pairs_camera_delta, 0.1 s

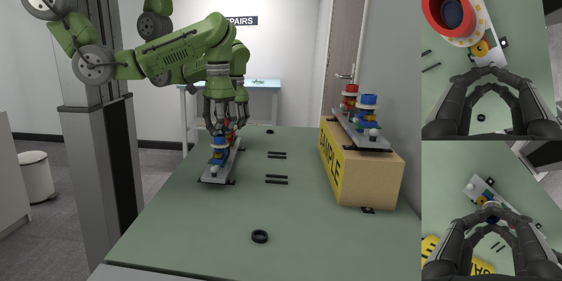R 24 -27 792, 4 95 32, -49 -26 83, 0, tips 19 -4 145, 18 5 145, -18 5 145, -18 -4 145. L 88 -51 1049, 2 95 31, -79 -18 59, 0, tips 18 5 145, 18 -8 146, -18 -6 147, -18 6 147. Base. Camera 366, -2 -95 -33

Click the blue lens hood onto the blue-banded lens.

R: position x=-1 y=+8 z=+3 rotation rx=+0.1 ry=-0.4 rz=+0.9 thumb thumb_x=+0 thumb_y=+18 thumb_z=-9 index index_x=+0 index_y=-27 index_z=-15 middle middle_x=+0 middle_y=-29 middle_z=-16 ring ring_x=+0 ring_y=+28 ring_z=-16 | L: position x=+0 y=+13 z=+6 rotation rx=+1.2 ry=-0.1 rz=+0.0 thumb thumb_x=+0 thumb_y=-6 thumb_z=-2 index index_x=+0 index_y=+9 index_z=-3 middle middle_x=+0 middle_y=+11 middle_z=-5 ring ring_x=+0 ring_y=-9 ring_z=-4
